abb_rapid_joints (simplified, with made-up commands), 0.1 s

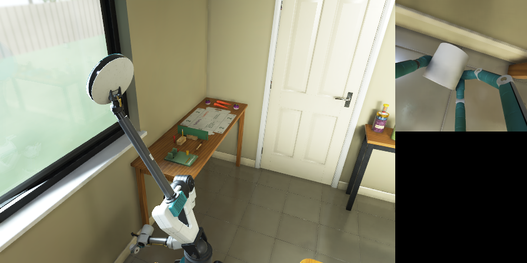R joints 15 -11 -2 89 -23 -50 115, 574 -213 175, 44 -13 -89, -30 -95 -1, 31, tips 0 -59 199, 4 1 199, -4 0 200. Torso joints 39. Base. Camera -356 1015 2009, 30 -82 -48, -94 -34 0
MoveAbsJ [15.4,-10.9,-1.7,89.1,-22.5,-49.7,114.7], v10, fine, tool0;
g_MoveTo 31.4;
Set_thumb [0.0,-59.0,199.0];
Set_index [3.6,1.3,199.5];
Set_middle [-3.6,0.3,199.9];
Set_torso [38.7];
Set_base [0.0,0.0,0.0];

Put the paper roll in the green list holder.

MoveAbsJ [14.6,-10.9,-1.7,88.3,-22.3,-50.8,114.6], v200, fine, tool0;
g_MoveTo 49.4;
Set_thumb [0.0,-38.6,198.1];
Set_index [-23.3,-13.8,185.4];
Set_middle [24.1,-13.7,185.7];
Set_torso [60.1];
Set_base [-0.1,0.2,0.0];
